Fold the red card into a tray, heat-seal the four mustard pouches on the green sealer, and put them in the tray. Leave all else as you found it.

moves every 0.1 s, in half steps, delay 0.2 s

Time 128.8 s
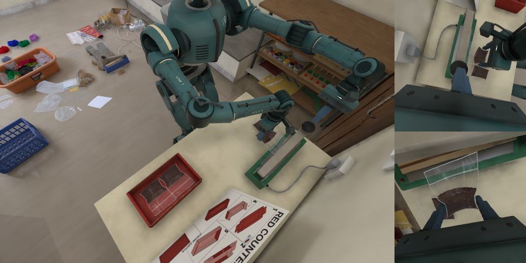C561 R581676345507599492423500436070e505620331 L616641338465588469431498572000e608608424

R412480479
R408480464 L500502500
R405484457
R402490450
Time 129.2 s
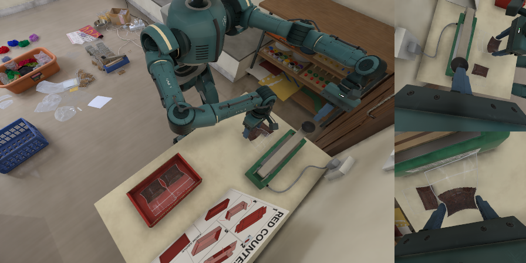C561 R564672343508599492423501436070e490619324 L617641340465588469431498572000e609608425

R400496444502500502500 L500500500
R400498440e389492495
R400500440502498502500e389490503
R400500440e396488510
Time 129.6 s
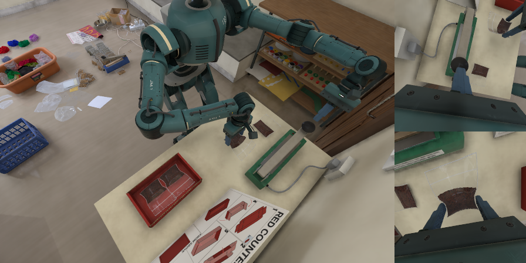C561 R542670332507599492423501436070e468618319 L617641340465588469431498572000e609608425

R400502440
R403498438
R401498438502500502500
R400500440
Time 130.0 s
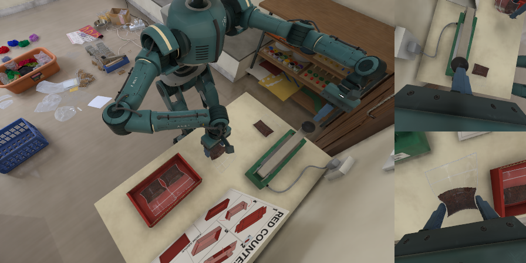C561 R521670319507600493424501435070e444616321 L617641340465588469431498572000e609609425

R400502440
R402502440
R403500438502498502500
R401500438
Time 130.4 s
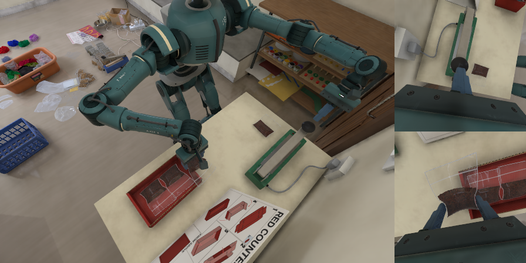C561 R499670305506600494424501435070e425616329 L617641340465588469431498572000e609608425

R402500440
R400500440
R404500441
R415500447
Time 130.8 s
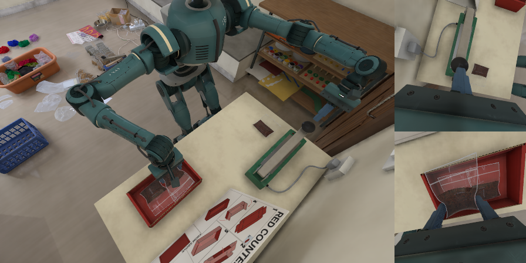C561 R478670292505600495425501434070e413614337 L617641340465588469431498572000e609608425

R433500459
R462500478
hold
hold
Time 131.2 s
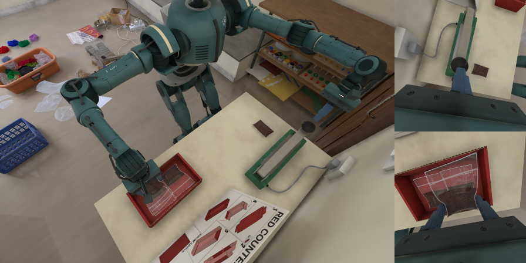C561 R461670282505600495425500434070e408613342 L617641340465588469431498572000e609608425

R500500500502500500500
hold
hold
hold
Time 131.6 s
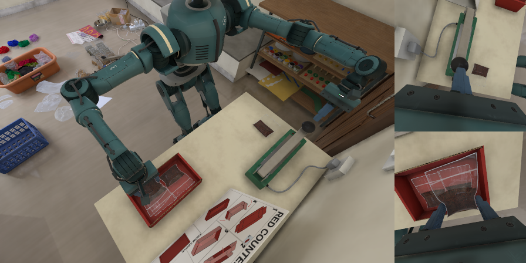C561 R460670281505600495425501434070e408613342 L617641340465588469431498572000e609608425

hold
hold
hold
hold
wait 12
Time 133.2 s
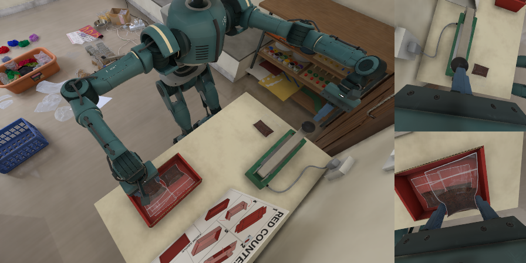C561 R460670281505600495425501434070e408613342 L617641340465588469431498572000e609608425

hold
hold
hold
hold
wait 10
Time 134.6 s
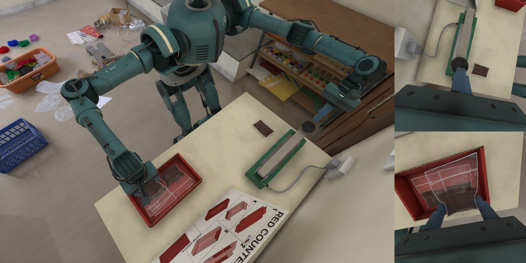C561 R460670281505600495425501434070e408613342 L617641340465588469431498572000e609608425

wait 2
R500516500
R502536500
R502552500
R500556500
R500552502
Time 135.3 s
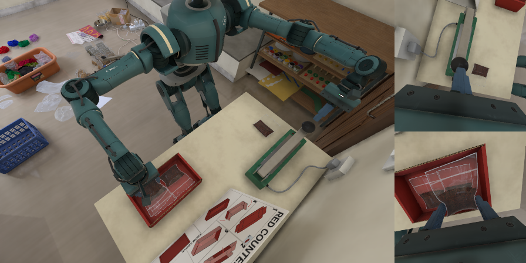C561 R460673281505600495425501434070e409614341 L617641340465588469431498572000e609608425

R500544500
R500534500
R500524500498500500527
R500514502
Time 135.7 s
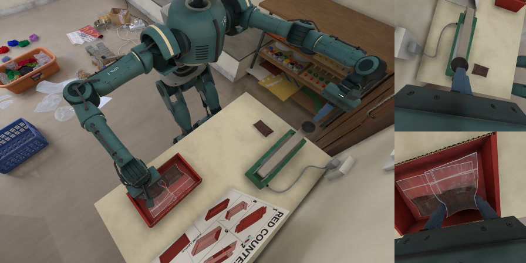C561 R461685281505600496425501434070e410615340 L617641340465588469431498572000e609608425

hold
R498500500
hold
hold
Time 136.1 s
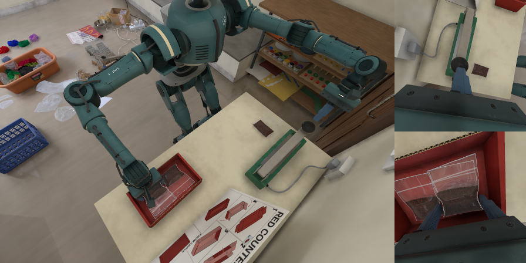C561 R461689282505600495425501434092e410615340 L617641340465588469431498572000e609608425

hold
hold
R500472500
R504440501500498500513
